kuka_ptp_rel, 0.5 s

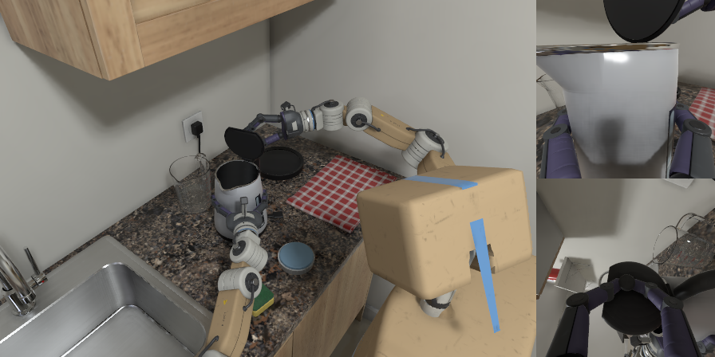R joints 94 57 -68 84 -31 21 -105, 606 -245 276, 65 75 -13, 5 -21 -98, 10, tips 0 -12 144, 0 15 144. L joints 63 -5 -67 72 0 -29 142, 583 -174 118, 72 -69 -9, -69 -72 0, 125, tips 0 67 146, 0 -75 145. Torso joints 425. Camera 13 416 829, 49 -61 -62, -79 -61 -1

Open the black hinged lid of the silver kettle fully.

R: PTP_REL {A1 -2.48, A2 0.49, A3 1.30, A4 -0.46, A5 2.46, A6 1.49, A7 1.77}
R: GRIP(0.0)
L: GRIP(109.5)
